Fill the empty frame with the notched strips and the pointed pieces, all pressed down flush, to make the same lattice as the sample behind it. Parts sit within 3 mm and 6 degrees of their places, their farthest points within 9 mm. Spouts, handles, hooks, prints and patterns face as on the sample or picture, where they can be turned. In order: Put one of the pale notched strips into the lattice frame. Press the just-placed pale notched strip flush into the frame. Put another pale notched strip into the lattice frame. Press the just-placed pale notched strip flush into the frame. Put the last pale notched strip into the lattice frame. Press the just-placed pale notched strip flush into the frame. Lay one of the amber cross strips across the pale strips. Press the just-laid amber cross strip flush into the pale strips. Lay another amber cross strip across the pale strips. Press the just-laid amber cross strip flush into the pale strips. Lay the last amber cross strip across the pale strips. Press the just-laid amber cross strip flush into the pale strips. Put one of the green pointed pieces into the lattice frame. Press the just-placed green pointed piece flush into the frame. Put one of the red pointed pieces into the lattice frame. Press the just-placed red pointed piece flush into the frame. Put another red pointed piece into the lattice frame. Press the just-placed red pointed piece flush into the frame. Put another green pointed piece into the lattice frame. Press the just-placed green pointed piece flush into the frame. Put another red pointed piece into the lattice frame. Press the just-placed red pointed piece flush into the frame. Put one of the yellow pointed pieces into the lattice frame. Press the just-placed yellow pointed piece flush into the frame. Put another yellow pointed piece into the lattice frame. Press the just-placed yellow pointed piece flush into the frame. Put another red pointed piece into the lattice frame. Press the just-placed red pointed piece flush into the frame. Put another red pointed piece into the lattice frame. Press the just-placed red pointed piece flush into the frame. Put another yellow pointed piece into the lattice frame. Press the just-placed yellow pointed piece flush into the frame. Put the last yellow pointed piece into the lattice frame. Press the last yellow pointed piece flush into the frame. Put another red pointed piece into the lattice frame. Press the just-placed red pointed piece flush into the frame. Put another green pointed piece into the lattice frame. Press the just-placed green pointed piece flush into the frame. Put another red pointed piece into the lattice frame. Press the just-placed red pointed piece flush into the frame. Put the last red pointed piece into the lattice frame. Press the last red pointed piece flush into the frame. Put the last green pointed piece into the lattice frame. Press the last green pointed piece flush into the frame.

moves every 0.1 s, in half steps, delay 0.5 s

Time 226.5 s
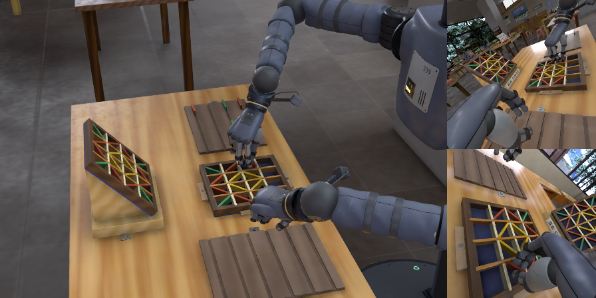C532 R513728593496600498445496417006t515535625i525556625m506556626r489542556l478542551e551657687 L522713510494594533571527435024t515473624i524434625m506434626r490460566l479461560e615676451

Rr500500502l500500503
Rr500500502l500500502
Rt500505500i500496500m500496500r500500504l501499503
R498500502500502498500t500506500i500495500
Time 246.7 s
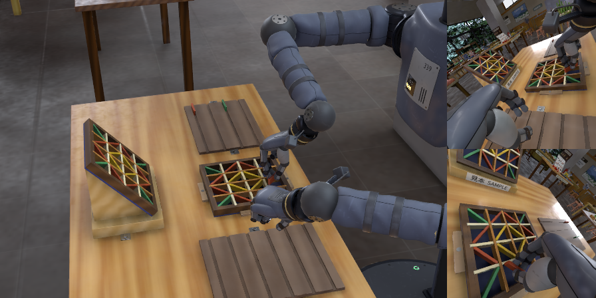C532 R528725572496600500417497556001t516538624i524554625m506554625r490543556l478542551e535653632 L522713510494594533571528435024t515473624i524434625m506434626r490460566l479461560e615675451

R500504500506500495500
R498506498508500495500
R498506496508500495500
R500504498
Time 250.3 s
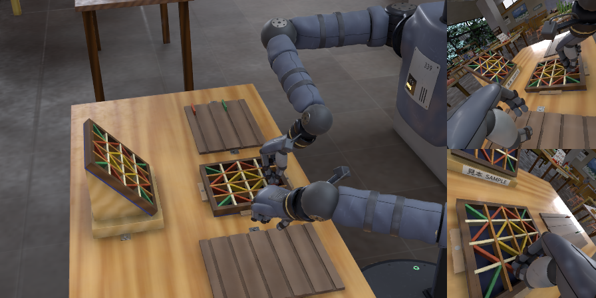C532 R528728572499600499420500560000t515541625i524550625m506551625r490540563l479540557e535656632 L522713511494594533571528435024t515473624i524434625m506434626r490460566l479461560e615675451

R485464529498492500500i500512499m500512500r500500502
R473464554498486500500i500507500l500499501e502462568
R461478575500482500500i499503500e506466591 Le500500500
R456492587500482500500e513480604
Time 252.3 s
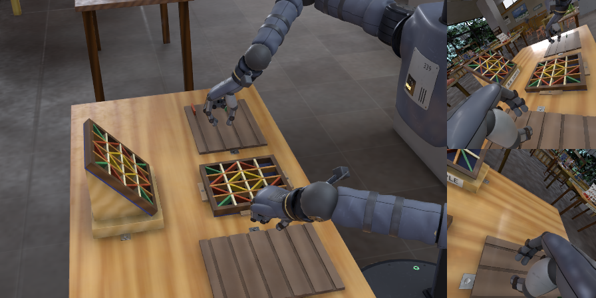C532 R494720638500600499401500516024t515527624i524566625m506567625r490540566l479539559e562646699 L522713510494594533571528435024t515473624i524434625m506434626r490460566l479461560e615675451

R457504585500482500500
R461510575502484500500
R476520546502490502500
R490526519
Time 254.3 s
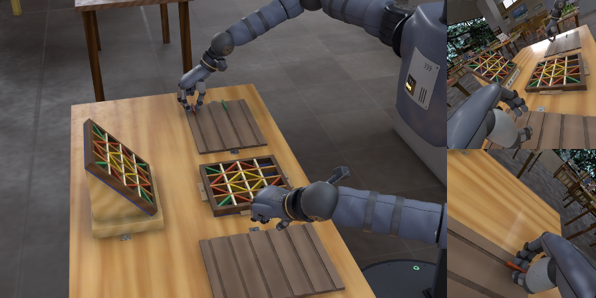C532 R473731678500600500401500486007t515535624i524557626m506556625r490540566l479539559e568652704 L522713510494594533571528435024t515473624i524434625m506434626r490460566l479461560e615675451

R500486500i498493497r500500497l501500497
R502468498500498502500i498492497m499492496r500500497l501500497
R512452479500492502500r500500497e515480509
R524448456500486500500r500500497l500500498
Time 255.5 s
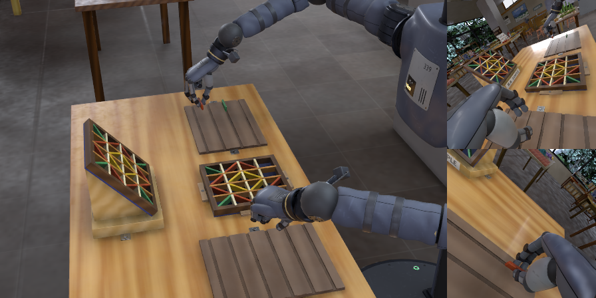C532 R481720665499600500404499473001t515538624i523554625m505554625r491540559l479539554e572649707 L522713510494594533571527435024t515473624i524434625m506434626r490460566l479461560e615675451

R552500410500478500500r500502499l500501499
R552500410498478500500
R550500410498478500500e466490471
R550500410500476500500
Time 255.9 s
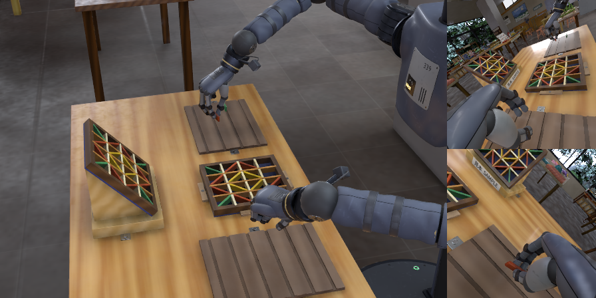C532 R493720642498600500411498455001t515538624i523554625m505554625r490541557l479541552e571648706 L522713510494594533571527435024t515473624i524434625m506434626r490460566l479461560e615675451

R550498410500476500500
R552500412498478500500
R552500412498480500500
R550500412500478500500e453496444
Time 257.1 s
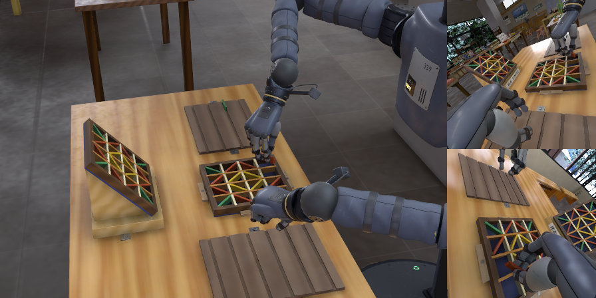C532 R526722585498600498443498418001t515538624i523554625m505554625r490543556l478542551e547648681 L522713510494594533571527435024t515473624i524434625m506434626r490460566l479461560e615675451

R500500498501500508500
R500500498505502514500
R500506498503502510500
R500510498
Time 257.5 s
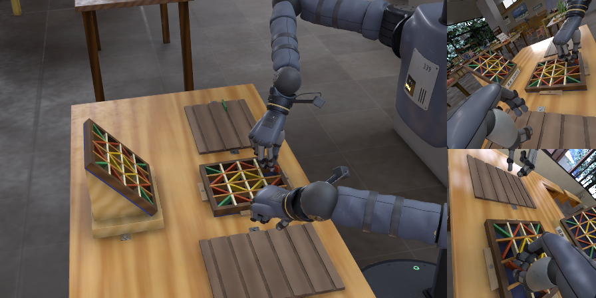C532 R527725584499600498444498418001t515538624i523554625m505554625r490543556l478542551e547649680 L522713511494594533571527435024t515473624i524434625m506434626r490460566l479461560e615675451

R500508500
R502504500
R502504500498500498500
R500504500497500494500
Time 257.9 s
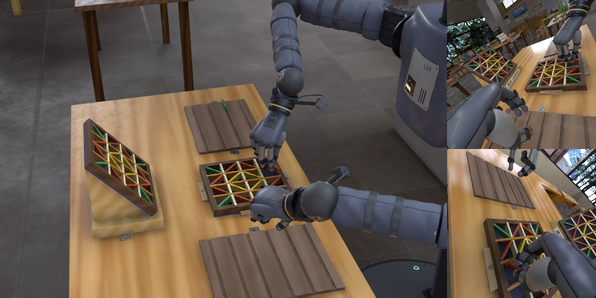C532 R527726583492600500443496418001t515538624i523554625m505554625r490543556l478542551e546651679 L522713511494594533571527435024t515473624i524434625m506434626r490460566l479461560e615675451

R498506502495500492500
R498506502495500494500
R498504502
hold
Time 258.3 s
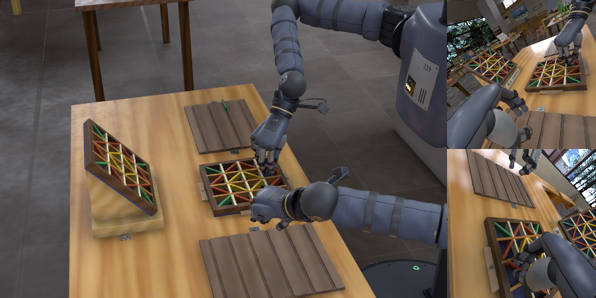C532 R527727583492600500443495418001t515538624i523554625m505554625r490543556l478542551e546652679 L522713510494594533571527435024t515473624i524434625m506434626r490460566l479461560e615675451

hold
Rt500508497i499496498m500496498
R500500500t500501500i500500501m500499500
R500500500500500498500t500498500i500502500m500502500
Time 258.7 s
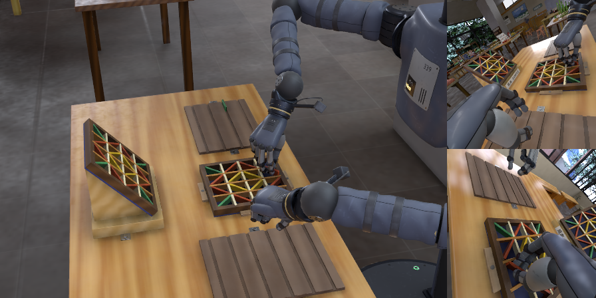C532 R527728583497600497443495418001t515538624i523553625m505554625r490543556l478542551e547653681 L522713511494594533571528435024t515473624i524434625m506434626r490460566l479461560e615675451

R500498500t500497500i500503500m500503500
R500494500t500497499i500504499m500504499
R500490500t500497500m500503500
R496482502504504498500t500499500i500503500m500503500r500499502l500499501
R494478503506506495500i500502500r500498506l501498505e495468488
R496486502505504494500r500499504l500498504e497478492
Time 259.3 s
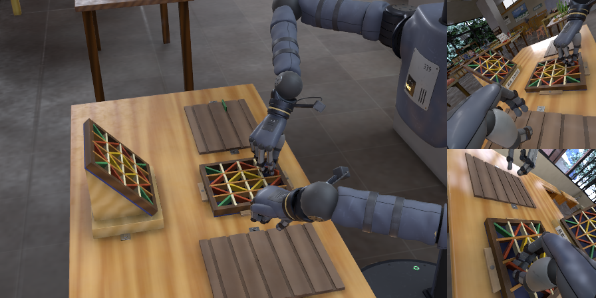C532 R527728583497600497443496418004t515536624i523555626m506555625r490543556l478542551e547652680 L522713510494594533571527435024t515473624i524434625m506434626r490460566l479461560e615675451

R500496500i501501500m501501500r500497504l501498504e499496494
Rr500498504l500499504e500500500
hold
Rt500503500i500497500m500496500r500501504l500500503
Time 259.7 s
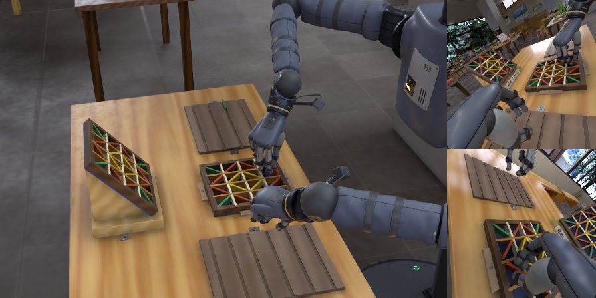C532 R526726584498600498442497419011t514533624i523559625m506559625r490543556l478542551e547651680 L522713511494594533571527435024t515473624i524434625m506434626r490460566l479461560e615675451

Rt500504500i500496500
R502500500500502502500i500495500m500495500
R502502500t500504500i500495500m500495500
R500504500t500504500i500495500m500495500
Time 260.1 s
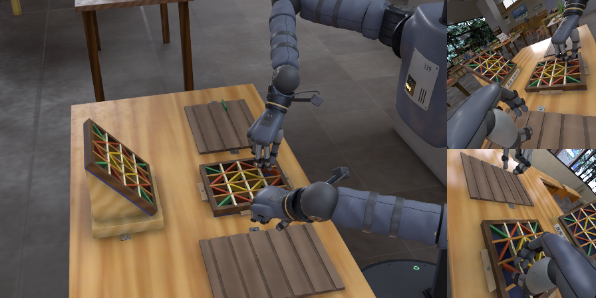C532 R526724584501600500440500420012t515533624i524560625m506560625r490539563l478539557e546648679 L522713511494594533571527435024t515473624i524434625m506434626r490460566l479461560e615675451

R500512502i500495500m500495500
R500518500t500504500m500497500
R500520500t500501499i499499499m500499499
R502522502t501506498i499498499m499498499r500500499l501500499
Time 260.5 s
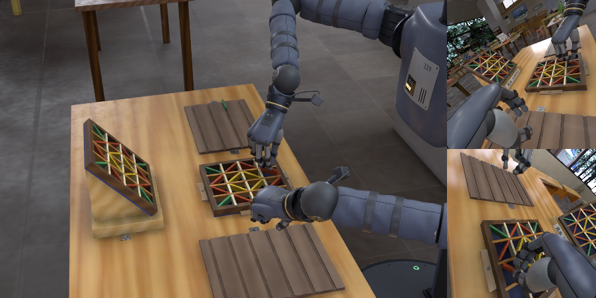C532 R526724584500600500440500420005t515537624i524557625m506556625r490540566l478539559e546648679 L522713510494594533571528435024t515473624i524434625m506434626r490460566l479461560e615675451

R502520502r500500498l501500498
R502516502m500497499r500500497
R500512502l500501498
Ri499498499
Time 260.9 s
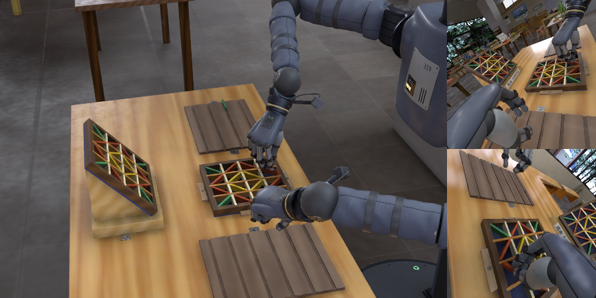C532 R526726584500600500440499420000t515540624i524551626m507551625r490541566l478539559e546650679 L522713510494594533571528435024t515473624i524434625m506434626r490460566l479461560e615675451

hold
hold
R502504502t501503499i500500499m500499500
R500496502500500500500t500496500i500506501m500506501r500500501l500500501
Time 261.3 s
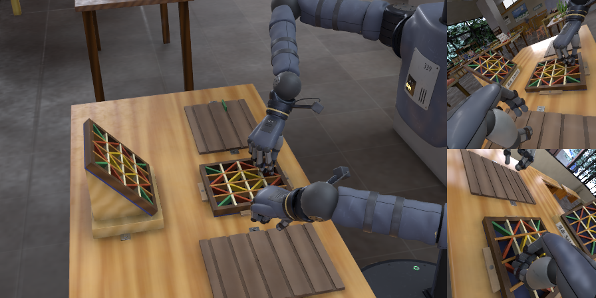C532 R526729583499600499440499420000t515541624i524551625m506551625r490541564l479539558e546652679 L522713510494594533571528435024t515473624i524434625m506434626r490460566l479461560e615675451

R500482500500502502500t500489500i501512501m500511500r500500502l500500502
R499468506500504500500t500486501i500513501m500514501
R491462533500510500500i500510500m500510500r500500502e520472528
R482466565500518500500l500499501e538476553
R476480588500520500500e552492571
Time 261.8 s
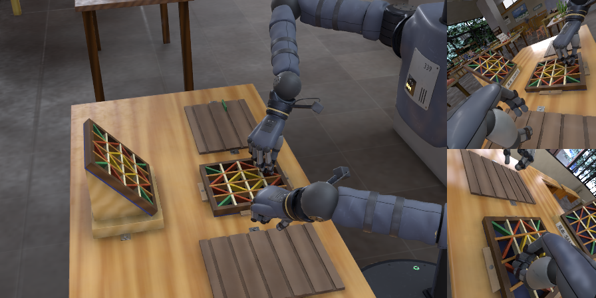C532 R526728584499600500440499420000t515541624i523552625m507552625r490541563l479540557e546651679 L522713510494594533571527435024t515473624i524434625m506434626r490460566l479461560e615675451

R473494600500522500500e560500573
R471498604500522500500e564504568
R471498602500522498500e567504564
R471498602500522498500e566508554
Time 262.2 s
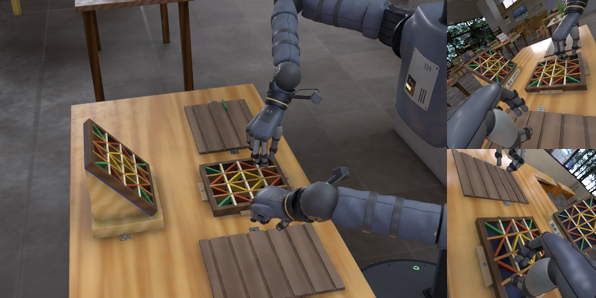C532 R524722589498600500435499424022t515528624i524565626m507565625r490540565l478540558e548648682 L522713510494594533571528435024t515473624i524434625m506434626r490460566l479461560e615675451

R471500602502522500500e562510546
R471500602502522500500e561510541
R471500604500522500500
R473500602500522500500
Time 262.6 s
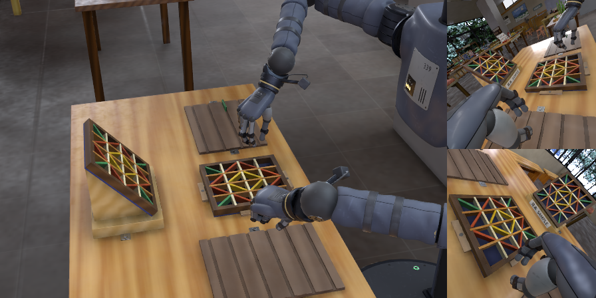C532 R518720613499600499422499438024t515527625i524566626m507566625r490540566l478539559e565648701 L522713511494594533571527435024t515473624i524434625m506434626r490460566l479461560e615675451

R473498602502522500500
R471498602502522500500
R471500602500522500500
R471498602500522500500
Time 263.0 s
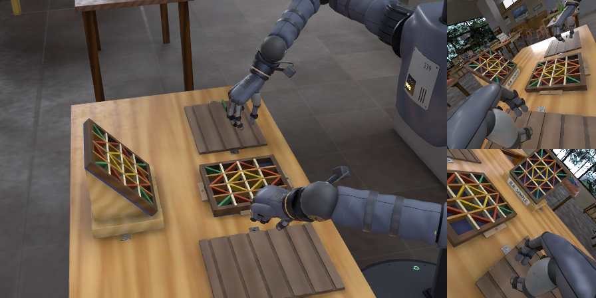C532 R511720636499600499412499452024t515527625i524566626m507566625r490540566l478539559e579650711 L522713510494594533571528435024t515473624i524434625m506434626r490460566l479461560e615675451

R471498602500522500500
R473504598500522498500
R474508586502520500500
R483518557502512500500
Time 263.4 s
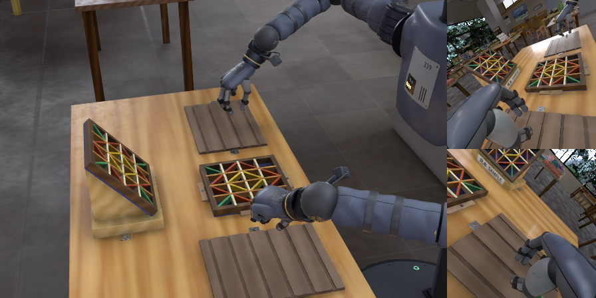C532 R506720656499600500406499466024t515527625i524566626m507566625r490540566l478539559e588652715 L522713510494594533571528435024t515473624i524434625m506434626r490460566l479461560e615675451

R494526526500506500500
R497520506
R500506500
hold
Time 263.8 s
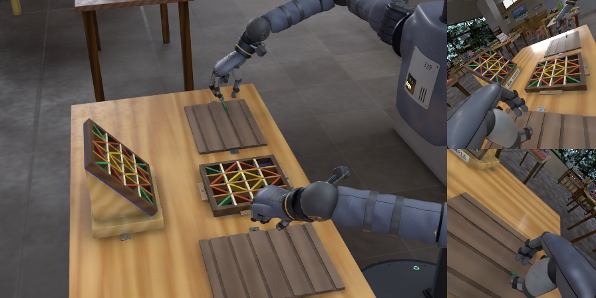C532 R500720678500600500402500482024t515527625i524566626m507566625r490540566l478539559e594654717 L522713511494594533571528435024t515473624i524434625m506434626r490460566l479461560e615675451

hold
R498516498t500506500i500495500m500496500
R494532495m500495500
R496534498t500506500i500494500
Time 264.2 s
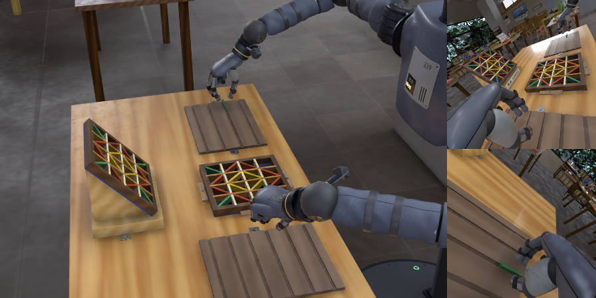C532 R498724684500600500401500486024t515527625i524566626m507566625r490540566l478539559e593654717 L522713511494594533571527435024t515473624i524434625m506434626r490460566l479461560e615675451

R500524498t500505500i500494500m500495500
R502512500t500505500i500494500m500495500
Rt500505500i500494500m500495500
Rt500506500i500494500m500495500
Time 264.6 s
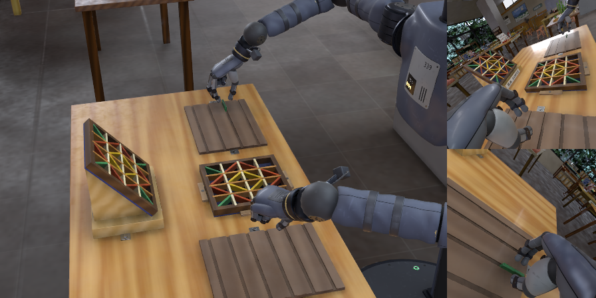C532 R498727684500600500401500486020t515529625i524564626m507564625r490540566l478539559e593654717 L522713510494594533571528435024t515473624i524434625m506434626r490460566l479461560e615675451

Rt500506500i500494500m500495500
Rt500502499i500498499m500495500
R500504500t500509497i499495498m499497498
Rt501516494i498493497m499495497r500500497l501501498
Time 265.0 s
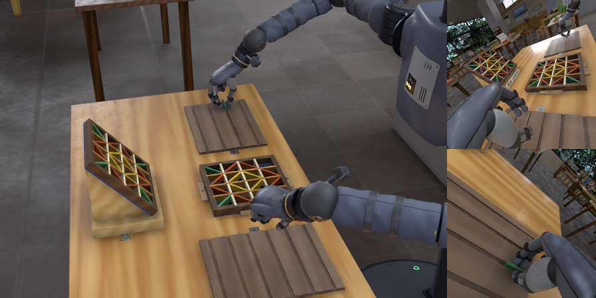C532 R498731683500600500401500486007t515535625i524557626m507558625r490540566l478539559e591655716 L522713510494594533571528435024t515473624i524434625m506434626r490460566l479461560e615675451

Rt502523491i498492496m499494496
R502500502i498493497l501501497
R500488502t503521493i498493497r500500497
R500472498502502500500i498492497l500500498
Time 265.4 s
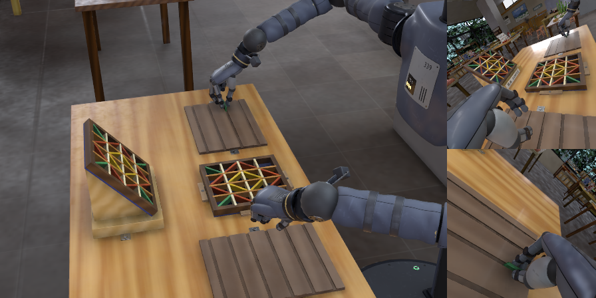C532 R497730683500600500401500486002t515535625i524552626m507554626r490540566l478539559e591655716 L522713510494594533571528435024t515473624i524434625m506434626r490460566l479461560e615675451

R508454481502508500500
R514446457500514500500i498494496r500500497l500500498
R520464431500518502500
R524486414500520502500
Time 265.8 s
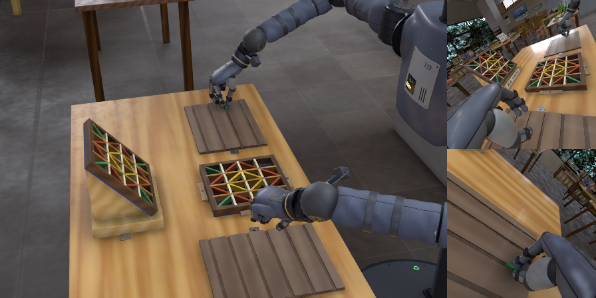C532 R497730683500600500401500486001t515537625i524552626m506554625r490540563l479540557e591655716 L522713510494594533571527435024t515473624i524434625m506434626r490460566l479461560e615675451

R526498406500522500500i498490496m499492496r499501498l500501498
R526500404500524500500
R528500404500522500500e434488468
R528500404500522500500t502518493r500501498l500501498e425486461
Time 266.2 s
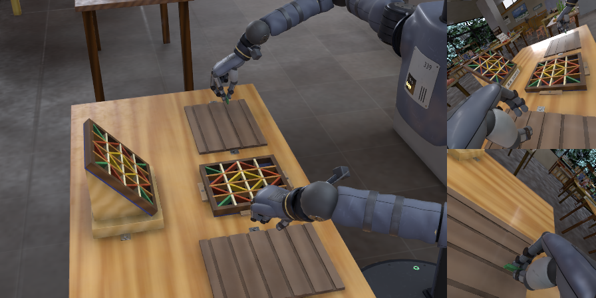C532 R500720675499600501400499496001t514538625i524553626m506555625r491540559l479540554e592654716 L522713511494594533571527435024t515473624i524434625m506434626r490460566l479461560e615675451

R526500406500524502500e416488449
R528502406500524500500
R528500404500522500500
R528500404500522500500
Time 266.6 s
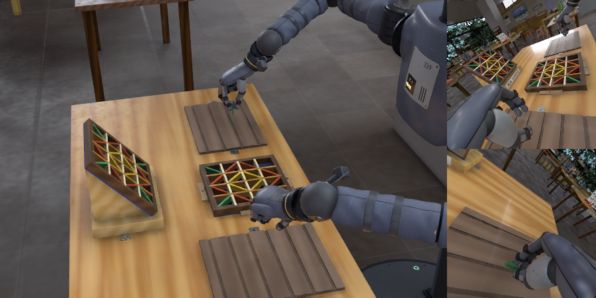C532 R505720656499600501401499511001t515539625i524554626m506555625r490541557l478541552e584653714 L522713511494594533571527435024t515473624i524434625m506434626r490460566l479461560e615675451

R528500406500522500500e417500411
R528500406500522500500e423502397
R526500404500522500500e431508394
R528502406500522500500e441512389
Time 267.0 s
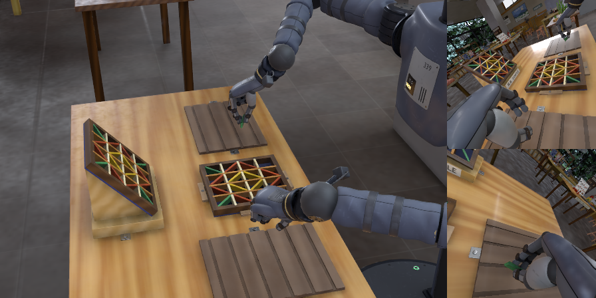C532 R512720632498600502405497530001t515539625i524554626m506555625r490542556l478542551e562651699 L522713510494594533571527435024t515473624i524434625m506434626r490460566l479461560e615675451

R526506412500522500500e453514392
R523512424500518500500e466510401
R514522453500510500500e480500434
R505526484e493498469
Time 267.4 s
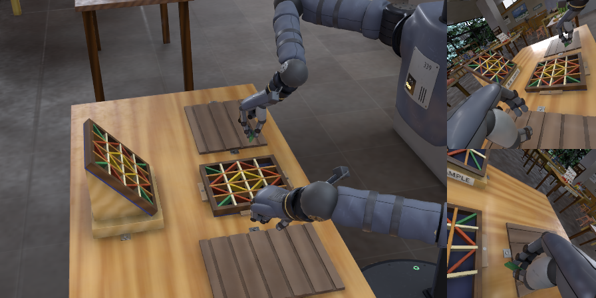C532 R518720611498600502411497545001t515539625i524554626m506555625r490542556l478542551e544652677 L522713510494594533571527435024t515473624i524434625m506434626r490460566l479461560e615675451

R500518500
hold
R500500500
Rt503518493i497489495m500492496r500501500
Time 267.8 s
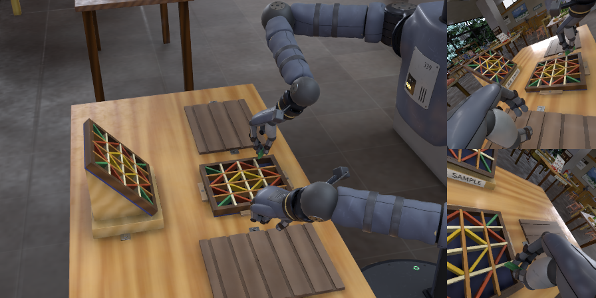C532 R523722596498600503417496556001t515539625i524554626m506555625r490542556l478542551e538654659 L522713510494594533571527435024t515473624i524434625m506434626r490460566l479461560e615675451

hold
hold
R502500502492506501500
R502500504488512501500
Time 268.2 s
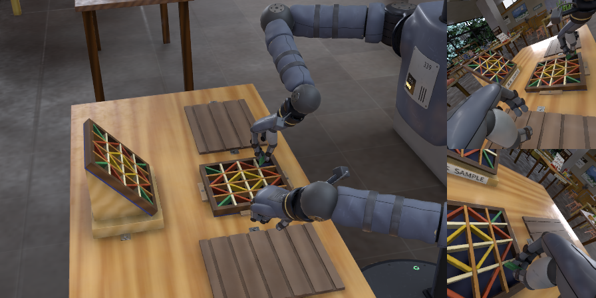C532 R523725595498600503418497557001t515539625i524554626m506555625r490542556l478542551e537654655 L522713511494594533571527435024t515473624i524434625m506434626r490460566l479461560e615675451

R502504502492508499500
R502510500
R502510502
hold
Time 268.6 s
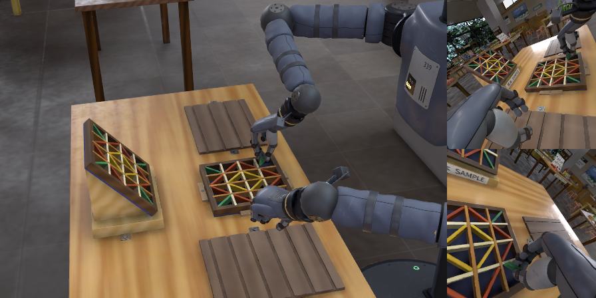C532 R523725595497600502418497557001t515538625i524553626m506555625r490543556l478542551e537654655 L522713510494594533571527435024t515473624i524434625m506434626r490460566l479461560e615675451

R500504500502500498500
R498504498504500496500
R498506498506500495500
R498506498508500495500
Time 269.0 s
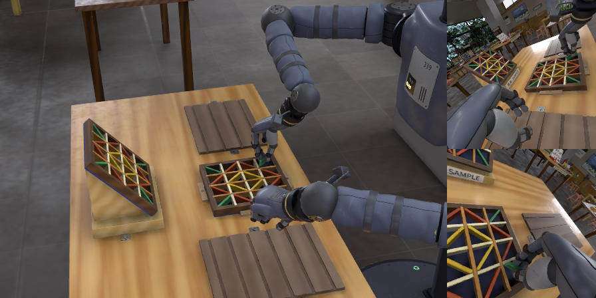C532 R524727595497600497421500561001t515538625i524553626m506555625r490543556l478542551e537656657 L522713510494594533571527435024t515473624i524434625m506434626r490460566l479461560e615675451

hold
hold
hold
R500500500t501510497i498494498m500496498
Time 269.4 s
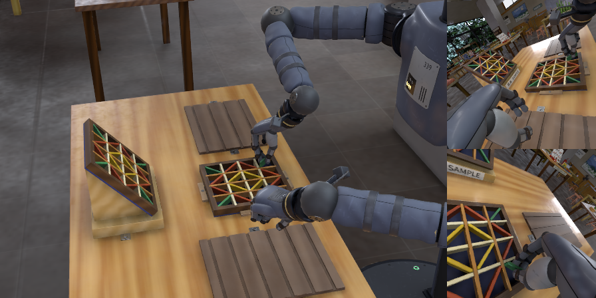C532 R524728595499600499421500561001t515538625i524553626m506555625r490543556l478542551e537656657 L522713510494594533571527435024t515473624i524434625m506434626r490460566l479461560e615675451

Rt499500500i500499500m500499500
R500498500t500498500i500502500m500501500
Rt500497500i500503500m500503500
R500494500t500497500i500505500m500504500
R500488500t500496500i500506500m500505500r500499502l500499501
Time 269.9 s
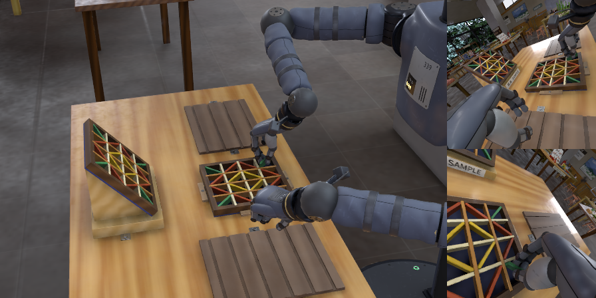C532 R524728595501600502421500561003t515537625i524554626m506555625r490543556l478542551e537656655 L522713510494594533571527435024t515473624i524434625m506434626r490460566l479461560e615675451

R502482502498500502500t500497500i500504500m500503500r500497503l501498505
R502480504496498502500t501499500m500501500r500498506l500499504
R502486504r500499504l501498504
Rr500500503l500499504
Rr500500502l501499504
Rt500500499r500500502
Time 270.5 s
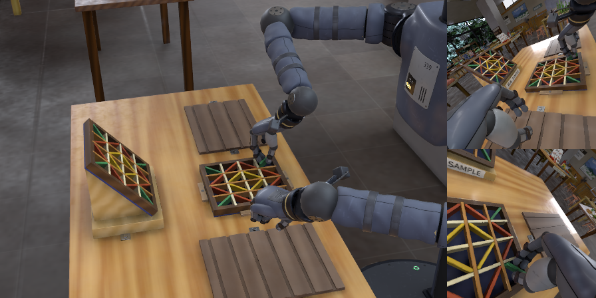C532 R523727595501600502421500561010t514534625i524559626m506559625r490542556l478542551e537656655 L522713510494594533571527435024t515473624i524434625m506434626r490460566l479461560e615675451

Rt500507499i500494500m500496500r500500504l500500502
R500500500500500502500m500495500l500500501
R500502498t500505500i500493500m500495500
R500504498t500504500i499494499m500495500
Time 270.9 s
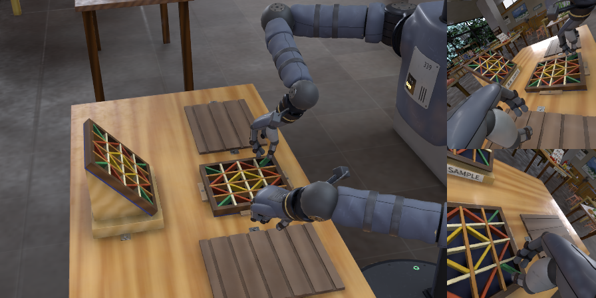C532 R524724596500600500420500560013t515533625i524561626m506560625r490540562l479539556e537654657 L522713511494594533571527435024t515473624i524434625m506434626r490460566l479461560e615675451

R500506500t500504500m500495500
R500512500t500503500m500498500
R500516500t500507498i499495499m500496498r500500499e498500498
R500518500t501509497i499493499m500496498r500500497l501500497
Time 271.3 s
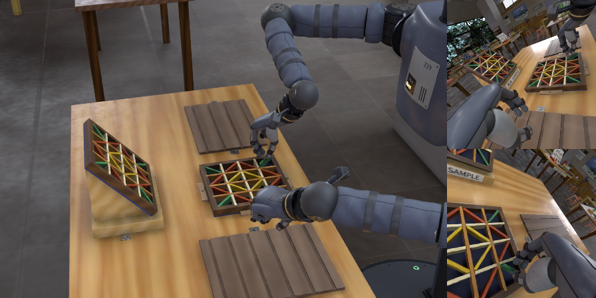C532 R524724596500600500420500561005t515537624i524557626m506558625r490540565l478539559e537654657 L522713510494594533571527435024t515473624i524434625m506434626r490460566l479461560e615675451

R502520500t501506497i499494498
R502520500t501506498r500500497
R502518500r500501498l500501499
R502516500
